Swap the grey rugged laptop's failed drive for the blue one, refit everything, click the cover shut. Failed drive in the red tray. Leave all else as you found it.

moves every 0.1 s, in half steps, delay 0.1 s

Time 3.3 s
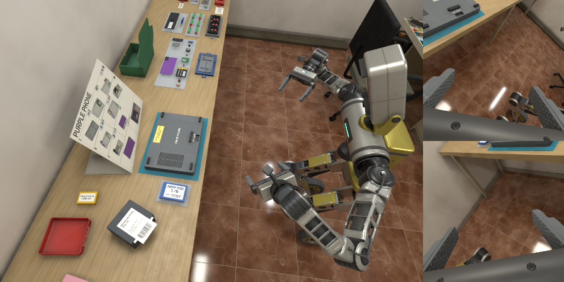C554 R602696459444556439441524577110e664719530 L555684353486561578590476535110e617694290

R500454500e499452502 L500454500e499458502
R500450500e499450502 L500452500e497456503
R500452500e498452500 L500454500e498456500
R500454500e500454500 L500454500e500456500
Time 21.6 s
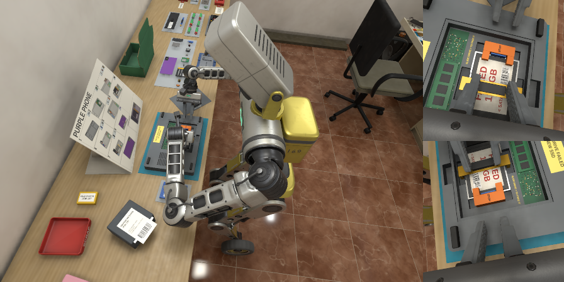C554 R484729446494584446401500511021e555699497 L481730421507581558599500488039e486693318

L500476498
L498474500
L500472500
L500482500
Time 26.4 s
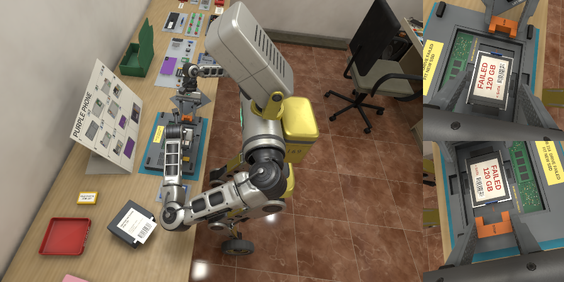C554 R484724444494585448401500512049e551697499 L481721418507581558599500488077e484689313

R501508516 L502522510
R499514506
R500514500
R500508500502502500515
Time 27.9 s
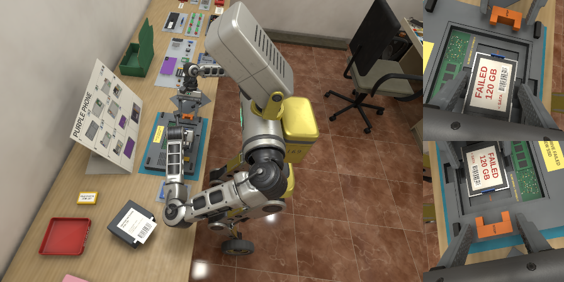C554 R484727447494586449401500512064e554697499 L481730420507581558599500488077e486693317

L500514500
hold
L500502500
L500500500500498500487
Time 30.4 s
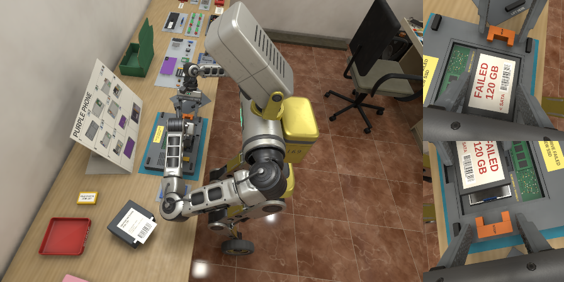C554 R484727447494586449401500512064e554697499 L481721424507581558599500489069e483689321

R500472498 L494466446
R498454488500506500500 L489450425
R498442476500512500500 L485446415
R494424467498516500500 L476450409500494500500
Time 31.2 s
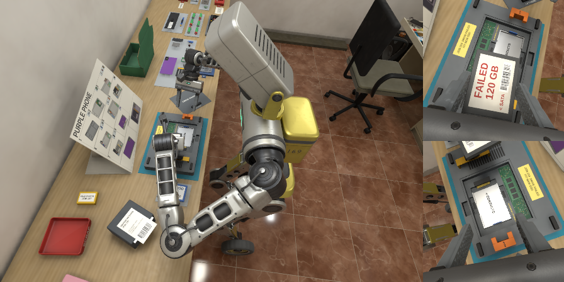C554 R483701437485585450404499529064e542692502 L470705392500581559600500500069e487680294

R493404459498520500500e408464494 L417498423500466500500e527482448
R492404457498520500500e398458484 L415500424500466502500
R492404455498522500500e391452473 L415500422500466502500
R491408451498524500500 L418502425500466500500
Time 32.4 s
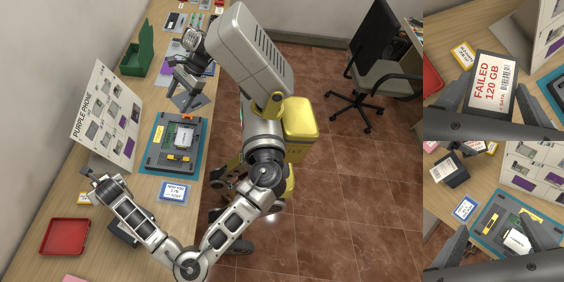C554 R476658399455583468441499581080e489647481 L416705341459581542572500570069e497673277

R489502429498536502505e475422419 L419500423498464500500e479496518
R489508429498536502500e483430414 L419500421498464500500e478494522
R489518429498536502503e485444407 L419504421500466500500
R489536429496536503500e484470401 L424524426500468502500
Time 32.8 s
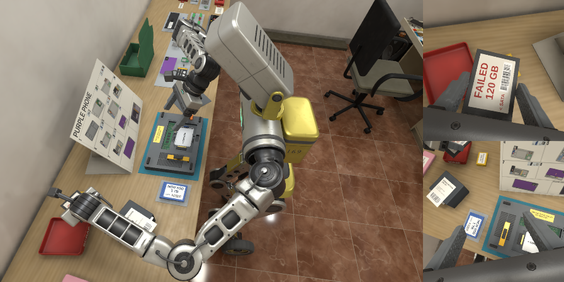C554 R474659383447583481465499594088e483630464 L398705324450581530551499586069e493671281

R490556433496536503500 L432548437498472502500
R492576443498530500500 L449572454498478500500
R493588452498524500500 L468584471500486500500
R495596462498518502500 L481578483498492502500
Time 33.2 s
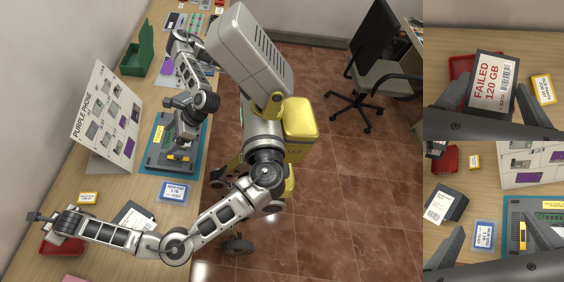C554 R472673369443582494489500599088e480627443 L385716312445581520534499594069e487672289

R498600468500516502500 L488556490498496502500
R499600472500514500500 L495530497500498500500
R497600472498512500500
R497600474498514500500
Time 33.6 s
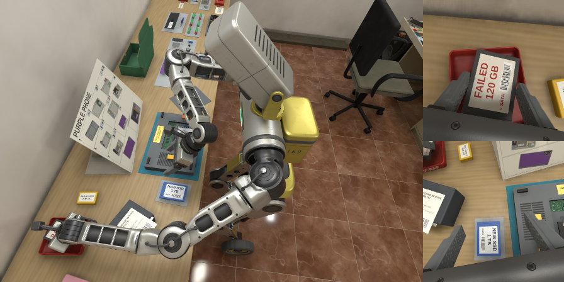C554 R471695362442581501501500600088e477637430 L383727310444581518531500595069e486676294

R497600474500514500500 L500498500
R497596474500512500500
R498590476500512500500
R498570480500510500500
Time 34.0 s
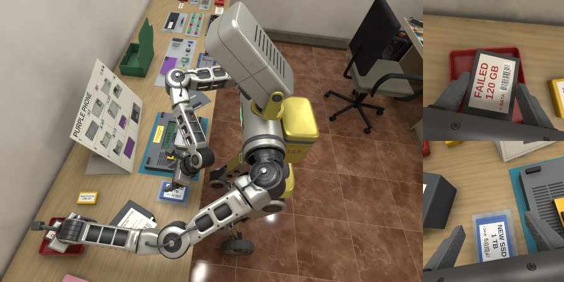C554 R470716357442581507511500599088e478650419 L383727310444581518531500595069e486676294

R499548486500506500500
R501524492
R500508498
R500500500498500500500
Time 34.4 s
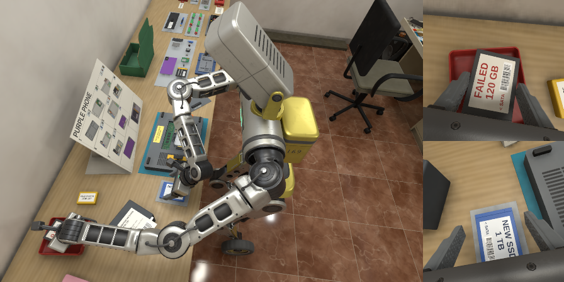C554 R470725354442581510516500599088e480657414 L383727310444581518531500595069e486676294

hold
hold
L502514498
L503528495498498500500
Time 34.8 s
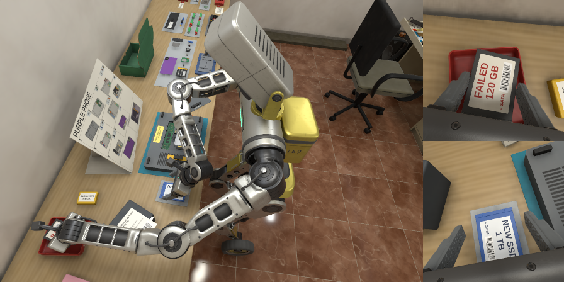C554 R470725354442581509516500599088e480657414 L383727310444581519531500595069e486676294

L504536497
L502534500
L500526500
L500516500500500500510
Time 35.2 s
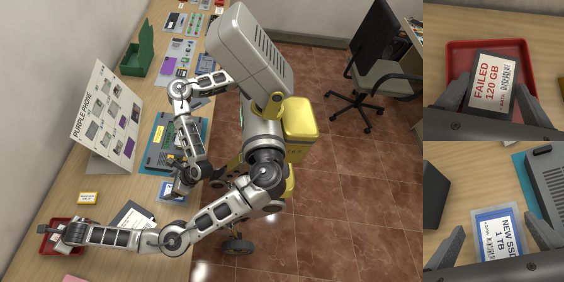C554 R470725354442581509516500599088e480657414 L384734309444581517530500595069e486678295

L500508500
hold
hold
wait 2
R500514500
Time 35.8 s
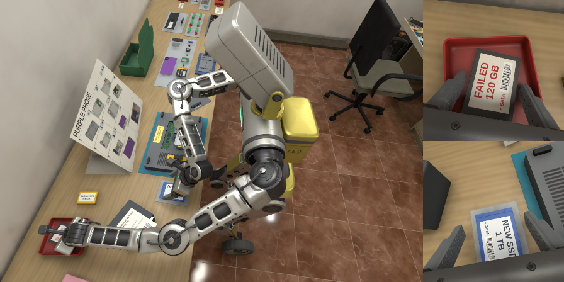C554 R470725354442581509516500599088e480657414 L384736309444581517530500595079e486679296

R500528500502500500500
R500534500
R500534500
R502526500
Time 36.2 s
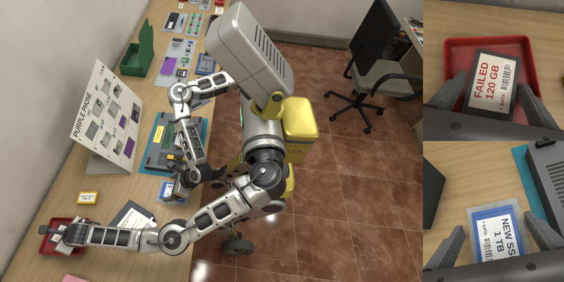C554 R470731354442581510516499599088e481660413 L384736309444581517530500595079e486679296

R500514498
R500506500
hold
hold
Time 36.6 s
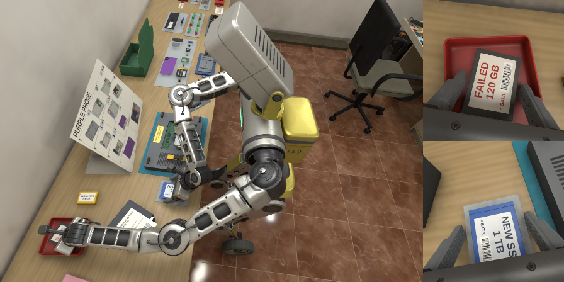C554 R470734354442581510516499599088e481662412 L384736309444581517530500595079e486679296

R500500500500500500475
hold
hold
hold
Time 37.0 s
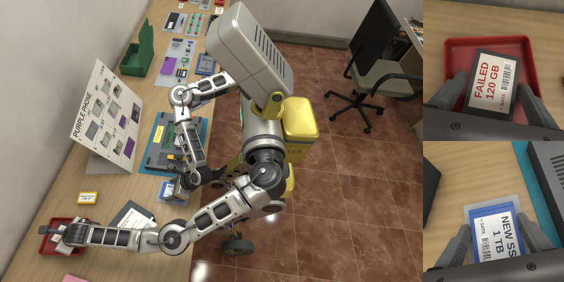C554 R470734354442581510516499599069e481662412 L384736309444581517530500595079e486679296

hold
R500492500500500500492
R500482500
R500466500
R498458500
R500472500
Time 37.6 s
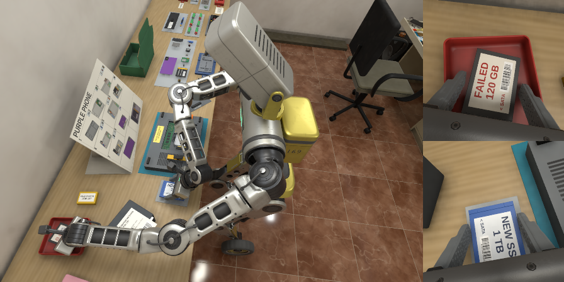C554 R470730354442581510516500599069e481660413 L384736309444581517530500595079e486679296

hold
hold
hold
R488476514500492500500e490474524 L502486500
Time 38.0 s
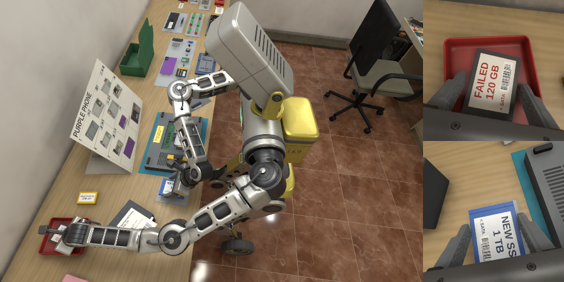C554 R470726354442581510516499599069e480658413 L384736309444581517530500595079e486679296

R477448529500480500500e481452552 L502472500502502500500
R469432542500472500500e480438579 L500462500
R468430550500466500500 L503458504
R471442554500464500500 L514444510500504500500
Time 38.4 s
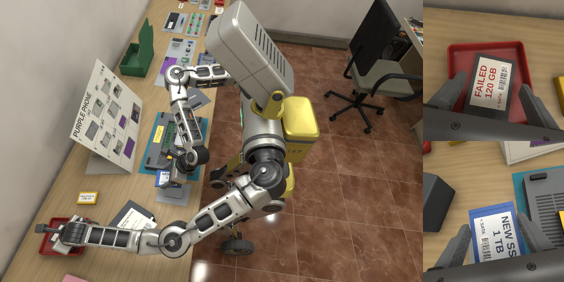C554 R465715361441581500499500600069e477650423 L384730309444581519531499595079e486677294

R475462555500464500500 L530434519500510500500
R482482556500464500500 L544426529500516500500
R486494557500462500500 L555426537500520498500
R490498557500462500500 L569440547500526498500
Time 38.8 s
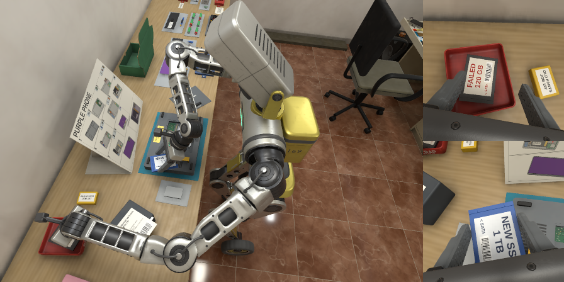C554 R460708373443581484472500596069e476641446 L391715314446581523539500592079e490674286

R494500556500464500500 L581462555500530500500
R498500555500464500500 L588484559500532500500
R504500554500462500500e543488590 L590496561500534500500
R509500551500462500500e547486581 L592500561502534498500
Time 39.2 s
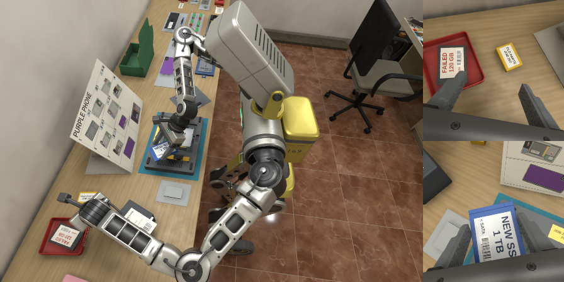C554 R459708385450581468446500584069e482640468 L409708325452581533558501582079e498672276

R515500550500464500500e550486574 L592502561502534498500
R519500549502464500500 L592500561500534500500
R525502546502462498500 L592500561500534500500
R530502545500462498500 L592500561500534498500
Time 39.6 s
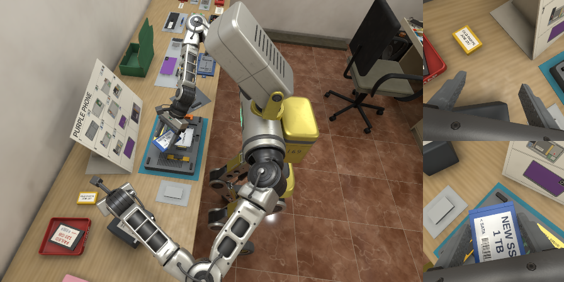C554 R463708396461581456425500566069e493637485 L429708338462581544576501565079e505672270

R534500545500462500500e560506560 L592502561502534498500
R534500545500462502500e562524560 L594502558502532498500
R534504545500462500500e557526549 L594500558500532498500
R536516544500460500500e557536547 L592498559500534500500
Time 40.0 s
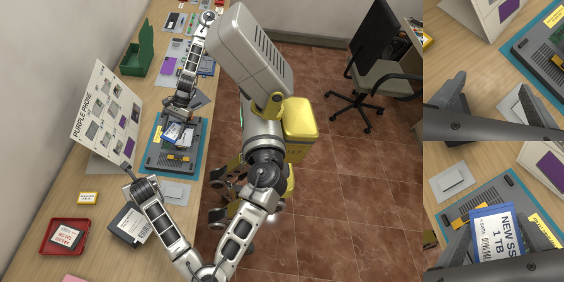C554 R470708406474580446410500543069e506638498 L449708351474582552590500545079e509673268

R538536544500462500500e549542536 L592500559500534500500
R537564538502468500500e533544525 L589502555500532498500
R532580531502474502500e519550513 L582504550500528498500
R524572522500482502500 L557516536500520498500
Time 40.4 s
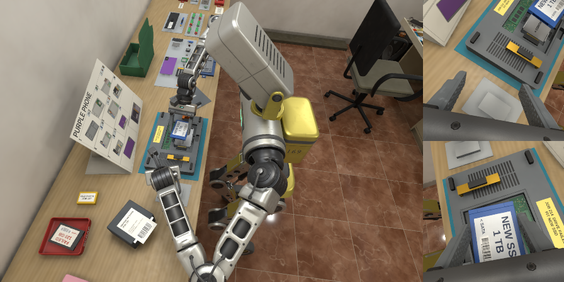C554 R478718415489581442402500519069e516646505 L468708363487582556598500522079e508674269

R515550516500488500500 L530526519500512500500
R507526507 L511518506
L504506501
hold
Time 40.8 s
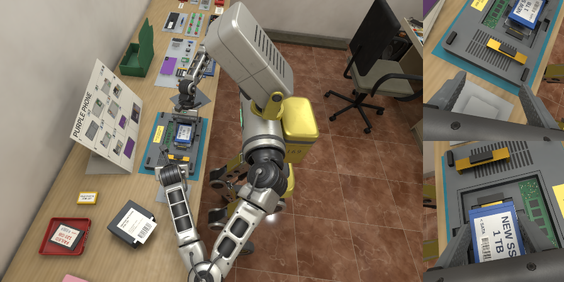C554 R481727417493581441401500512069e517652506 L475712367492582557599500514079e507677270

hold
R502508500499500492500
R502516500498498486500
R500518500498498490500
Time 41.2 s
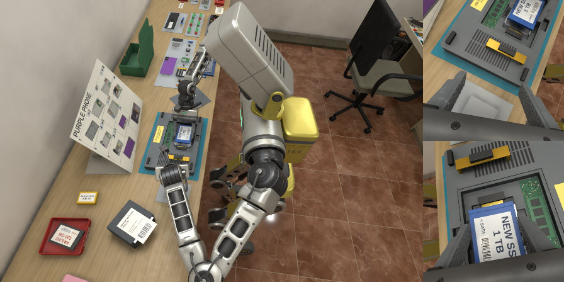C554 R481729417496581441401504512069e517652506 L475712367492582557599500514079e507677270

R500516500
R502512500
R500506500
R496502501
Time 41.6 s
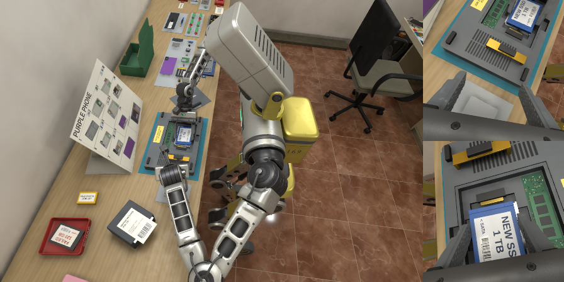C554 R481732417499580440401507511069e515654505 L475712367492582557599500514079e507677270

R494500501
R494504501501500506500
R498506500502500512500
R500506500502500512500
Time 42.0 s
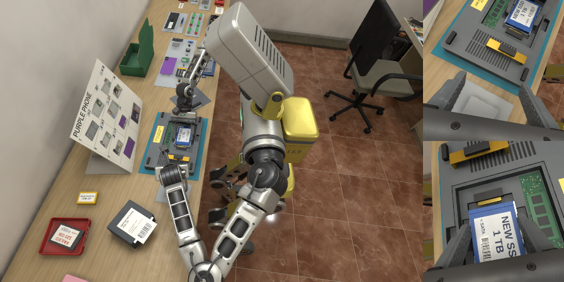C554 R480732417497581441401504511069e514654505 L475712367492582557599500514079e507677270

R500504500499500508500
Re506510501
R502500500
hold
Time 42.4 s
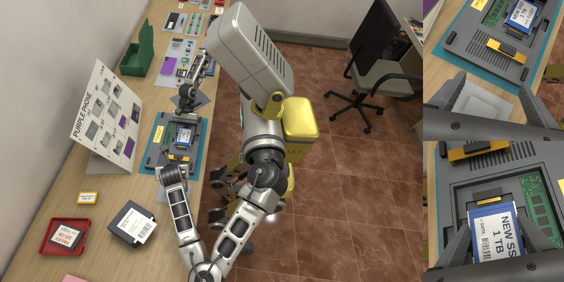C554 R480733417492580441401499511069e516655505 L475712367492582557599500514079e507677270

hold
hold
hold
R502500500
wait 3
R501500494
R500500488
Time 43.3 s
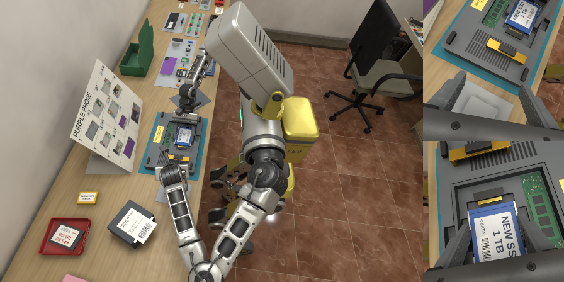C554 R481733417493580441401499511069e516655506 L475712367492582557599500514079e507677270

R499500486
R500500488
R500500490
R499500492
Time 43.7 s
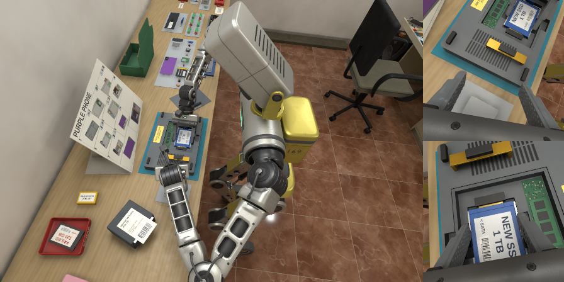C554 R481733415492580441401499511069e514655504 L475712367492582557599500514079e507677270

hold
R500500498
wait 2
R500500498500500500510
R500500498500500500508
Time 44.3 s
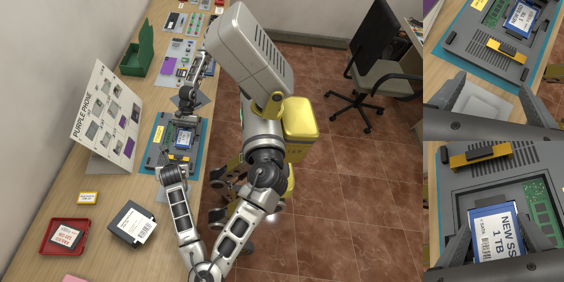C554 R481733414492580441401499511069e513656504 L475712367492582557599500514079e507677270

hold
R500500502
R500496502
R500488500
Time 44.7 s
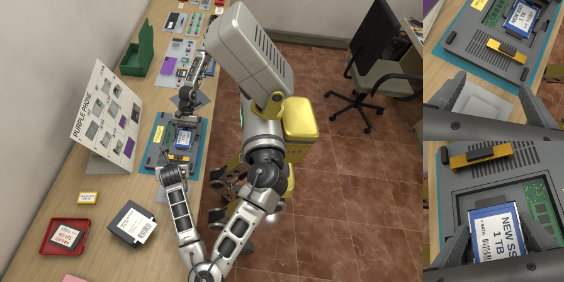C554 R481733414493581441401499511077e513656504 L475712367492582557599500514079e507677270

R500480500
R500474500
R500462510
R503450526502500500500
